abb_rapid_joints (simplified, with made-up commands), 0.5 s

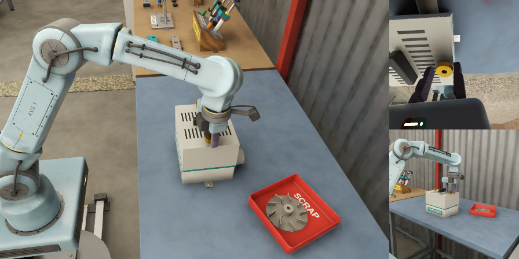R joints -13 26 -28 81 -14 90 127, 584 -49 167, 0 0 -100, 18 -98 0, 40. Torso joints 393. Base. Camera 437 -581 715, 13 72 -68, 99 -15 3
MoveAbsJ [-13.1,26.5,-28.3,80.9,-13.7,90.1,127.3], v10, fine, tool0;
g_MoveTo 39.5;
Set_torso [392.8];
Set_base [0.0,0.0,0.0];

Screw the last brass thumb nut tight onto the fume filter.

MoveAbsJ [-4.7,26.9,-13.5,77.6,-20.4,91.0,71.2], v150, fine, tool0;
g_MoveTo 40.0;
Set_base [0.0,-0.1,0.0];
